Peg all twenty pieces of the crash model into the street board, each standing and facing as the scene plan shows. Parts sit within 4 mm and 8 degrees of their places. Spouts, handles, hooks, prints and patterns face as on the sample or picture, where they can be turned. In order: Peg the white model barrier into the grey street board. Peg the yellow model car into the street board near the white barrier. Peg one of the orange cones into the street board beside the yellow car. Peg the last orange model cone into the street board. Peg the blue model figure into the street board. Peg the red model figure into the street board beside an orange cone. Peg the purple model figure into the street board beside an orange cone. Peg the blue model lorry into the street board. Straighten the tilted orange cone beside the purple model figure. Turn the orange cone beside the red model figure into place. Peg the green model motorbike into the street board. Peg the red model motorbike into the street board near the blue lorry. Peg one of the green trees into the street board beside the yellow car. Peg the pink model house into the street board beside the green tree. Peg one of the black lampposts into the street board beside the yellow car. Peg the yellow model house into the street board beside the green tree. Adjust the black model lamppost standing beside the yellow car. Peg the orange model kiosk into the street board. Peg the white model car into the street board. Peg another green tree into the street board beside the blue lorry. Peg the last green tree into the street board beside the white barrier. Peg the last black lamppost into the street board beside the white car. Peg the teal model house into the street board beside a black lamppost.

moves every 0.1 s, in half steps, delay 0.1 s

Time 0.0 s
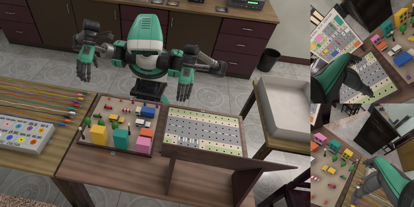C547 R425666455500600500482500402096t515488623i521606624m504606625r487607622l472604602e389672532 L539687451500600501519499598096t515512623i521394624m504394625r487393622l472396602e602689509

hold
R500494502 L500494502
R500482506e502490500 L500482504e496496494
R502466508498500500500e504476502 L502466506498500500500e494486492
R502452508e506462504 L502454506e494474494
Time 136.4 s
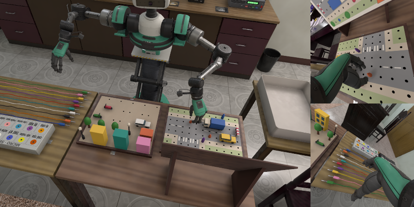C547 R372690498500600500465500406096t515488623i521606624m504606625r487607622l472604602e369656604 L562727439493598521458478588026t515473624i524433626m506432625r490460566l478461560e604670521

L500506500
hold
hold
hold
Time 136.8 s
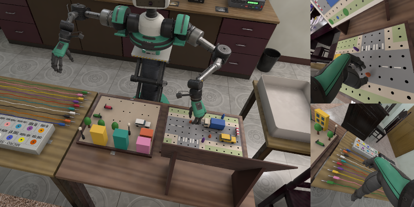C547 R372690498500600500465500407096t515488623i521606624m504606625r487607622l472604602e369656604 L562729439493598521457478588026t515473624i524433626m506432625r490460566l478461560e604671521

hold
L500504500
L500510500500502498500
L498520504
L498524506t500497500i500504500m500503500
L498522506t500495500i500506500m500505500
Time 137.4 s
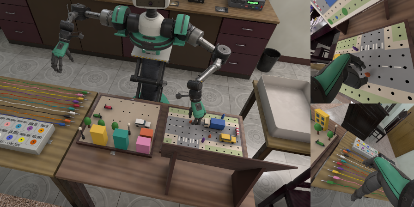C547 R372690498500600500465500407096t515488623i521606624m504606625r487607622l472604602e369656604 L561731439494598521458478588026t515473624i524433626m506432625r490460566l478461560e604671521

L500516504t500495500i500506500
L500510502t500495500i500506500m500505500
Lt500496500i500506500m500505500
L500500500t500496500i500506500m500505500
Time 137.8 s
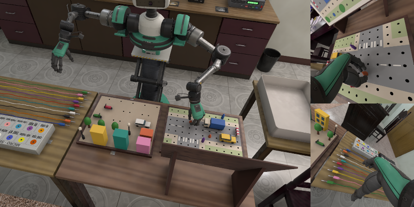C547 R372690498500600500465500406096t515488623i521606624m504606625r487607622l472604602e369656604 L561735440494598521458478588015t515468624i524439626m506437625r490460566l478461560e604672521

Lt500496500i500507500m500505500
Lt500501500i500507500m500505500
Lt500501500i500501499m500505500
Lt500496499i499504498m500501499
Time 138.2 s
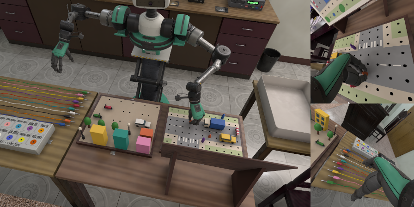C547 R372690498500600500465500406096t515488623i521606624m504606625r487607622l472604602e369656604 L561735440494598521458478588007t515466625i525445627m506443626r490460566l478461560e604672521

Lt501489497i498505498m500502498r500500499l500500499
Lt502483495i498508498m500504497r500500497l501500497
Lt501487496i498506498m500504498
Lr500500497
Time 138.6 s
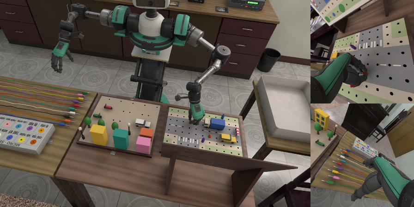C547 R372690498500600500465500406096t515488623i521606624m504606625r487607622l472604602e369656604 L561735440494598521458478588006t515466625i524446626m506444625r490460566l478461559e604672521

Lt501489497r500500497l501499497
Li499506498
Lr500500497
Lr500500497l500500498
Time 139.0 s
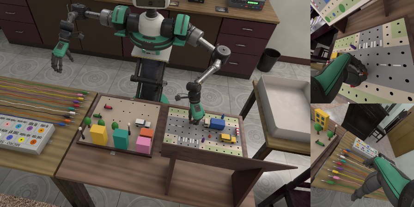C547 R372690498500600500465500406096t515488623i521606624m504606625r487607622l472604602e369656604 L561735440494598521458478588005t515465625i524446626m506444625r490460561l479460555e604672521

L502502500
Lr500499497l500500498
hold
Lt502486496i498507498m500506497l500499499
Lt502485495i498507497m500507497r499499499l500499499
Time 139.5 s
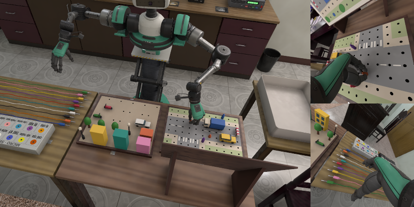C547 R372690498500600500465500407096t515488623i521606624m504606625r487607622l472604602e369656604 L561735440494598521458478588005t515465625i524447626m506444625r491459557l479460552e604672521

L500502500496500498500t502484495i498508497
L498502502490500498500r499499499l500499499
L496500506482500496500m499507496r500499499
L496500508478500494500r500498499
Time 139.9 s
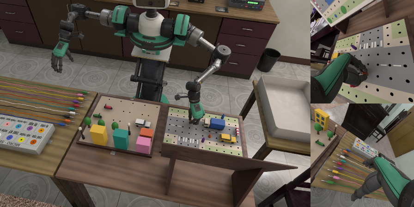C547 R372690498500600500465500406096t515488623i521606624m504606625r487607622l472604602e369656604 L561735440495598517458483589004t515465625i525447626m506444626r490458556l478459551e605672522

L496500508478500494500
L496500508480500494500
L496504506486500496500
L498510506492500498500t502488495m500510495
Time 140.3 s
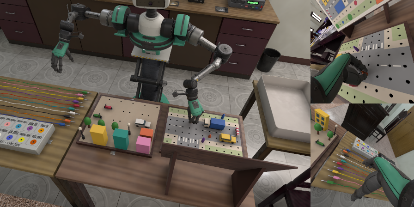C547 R372690498500600500465500406096t515488623i521606624m504606625r487607622l472604602e369656604 L561734441500600502457498590002t515462624i525447626m506442626r490457556l478458551e607672525

L500512504
hold
hold
hold
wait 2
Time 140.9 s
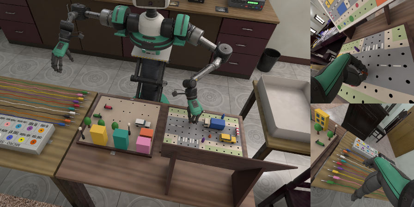C547 R372690498500600500465500406096t515488623i521606624m504606625r487607622l472604602e369656604 L561735441500600499457501590002t515463623i525448626m506442626r490457556l478458551e608672526

L498512504502510500500
L498516506502520500500
L496518506502524500500
L496518508502524502500
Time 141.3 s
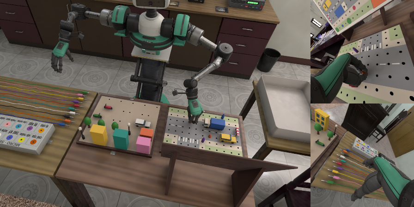C547 R372690498500600500465500406096t515488623i521606624m504606625r487607622l472604602e369656604 L561735442500600499463501593002t515462623i525448626m506442626r490457556l478458551e609672527

L496518508502516502500
hold
L498518506504502500500
hold
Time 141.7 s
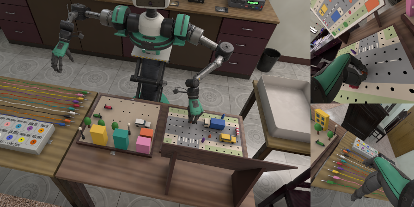C547 R372690498500600500465500406096t515488623i521606624m504606625r487607622l472604602e369656604 L560735442500600498473501596003t515463623i525447626m506442626r490457556l478458551e610671529

hold
Lt503488496m500510495
hold
hold
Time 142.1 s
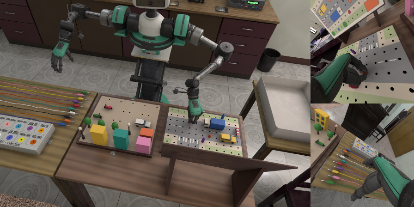C547 R372690498500600500465500406096t515488623i521606624m504606625r487607622l472604602e369656604 L560735442500600499473501596003t515462623i525448626m506442626r490457556l478458551e610671529

L498518504504514500500
L498522506504528500500
L498524506502534500500
L498528506502534500500
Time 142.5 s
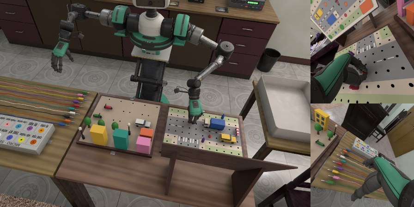C547 R372690498500600500465500406096t515488623i521606624m504606625r487607622l472604602e369656604 L560736442500600499485501599003t515463624i525447626m506442625r490457556l478458551e611671530

L498530506504536500500t501487496i497508497m500508497
L498532506504536500500
L500534506504536500500
L502534506504534500500
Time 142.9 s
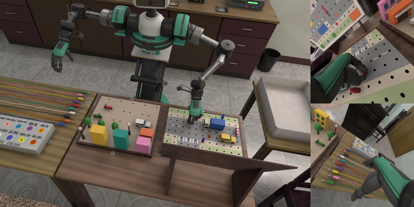C547 R372690498500600500465500406096t515488623i521606624m504606625r487607622l472604602e369656604 L560736442500600498509502600003t514463624i525448626m506442625r490457556l478458551e613670533

L502534506506522500500
hold
L500530506504502500500
hold
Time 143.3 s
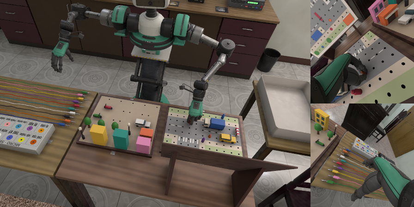C547 R372690498500600500465500407096t515488623i521606624m504606625r487607622l472604602e369656604 L560737442500600498522502598003t514463624i525448626m506441626r490457556l478458551e613669534

hold
L500530506506510500500
L502532508506520500500
L502532508506526500500
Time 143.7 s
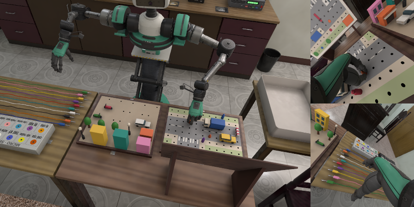C547 R372690498500600500465500406096t515488623i521606624m504606625r487607622l472604602e369656604 L560737442500600498526502597003t514463624i525448626m506441626r490457556l478458551e613669534

L502532508504524498500e500498500
L502532508504516498500e498498496
hold
hold
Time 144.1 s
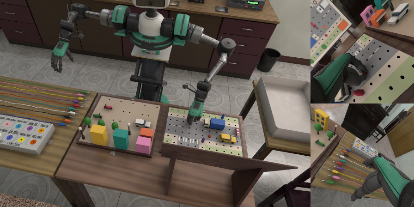C547 R372690498500600500465500406096t515488623i521606624m504606625r487607622l472604602e369656604 L560737442500600498538502593003t515463624i525448626m506441626r490457556l478458551e614668535

hold
hold
L500516502
L498502496t501490497i498506498m500507498
L498500496t500497499i499502499m500503499
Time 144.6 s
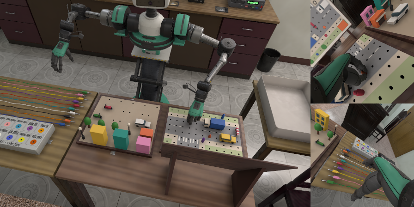C547 R372690498500600500465500406096t515488623i521606624m504606625r487607622l472604602e369656604 L560737443500600498538502592003t515462624i525448626m506441626r490457556l478458551e614668535

Lt500501500i500499500m500499500
Li500498500m500498500
Lt500501500i500498500m500497500
Lt500502500i500497500m500497500
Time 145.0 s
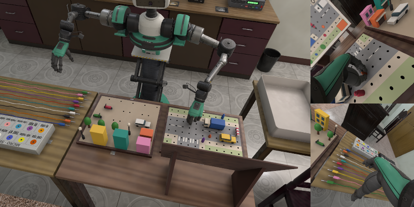C547 R372690498500600500465500406096t515488623i521606624m504606625r487607622l472604602e369656604 L560737442500600500538500592006t515465624i525447626m506441626r490457556l478458551e613668534

Lt500505500i501491500m500493500r500501501l500501501
Lt501510500i500486500m500493500r500501502
Li499488500m500496500r500502506l501502505
Lt500504500i499494500r500501504l501501504
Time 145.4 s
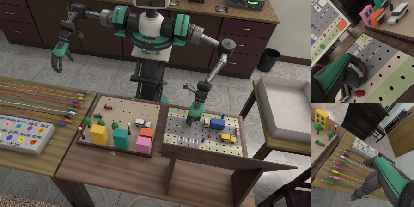C547 R372690498500600500465500407096t515488623i521606624m504606625r487607622l472604602e369656604 L560737442500600500538500592022t515472624i525436626m506434626r490458557l478459552e613668534

Lt500499500r500501507
Lr500501505l501502503
Ll501501503
hold
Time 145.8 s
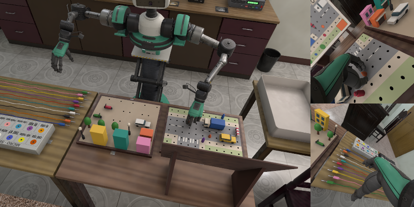C547 R372690498500600500465500407096t515488623i521606624m504606625r487607622l472604602e369656604 L560737442500600500538500592025t515473624i524433626m506433626r490460565l479461557e613668534

Lr500500501l500500501
Ll500500501
L500496500
L500486500
L500472500l500499501
L500454500
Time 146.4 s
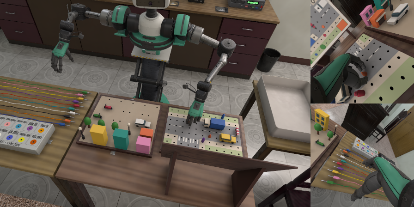C547 R372690498500600500465500406096t515488623i521606624m504606625r487607622l472604602e369656604 L560736442500600500538500592024t515473624i524433626m506433626r490460566l479462559e614668534

L502436500
L502418500
L500406502
L500402502
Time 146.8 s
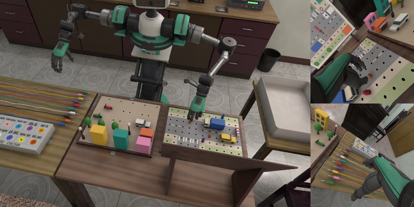C547 R372690498500600500465500406096t515488623i521606624m504606625r487607622l472604602e369656604 L560724442500600500538500592024t515473624i524433626m506434626r490460566l479461560e614665536

L500404502
L500416500502500500500
L500434500
L500462500
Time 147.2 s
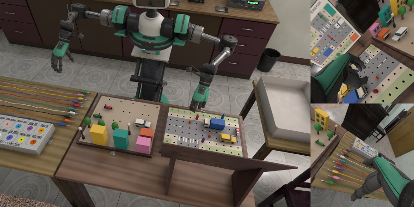C547 R372690498500600500465500406096t515488623i521606624m504606625r487607622l472604602e369656604 L560705442500600500538500592024t515473624i524433626m506434626r490460566l479461560e615662536

hold
hold
hold
hold
hold
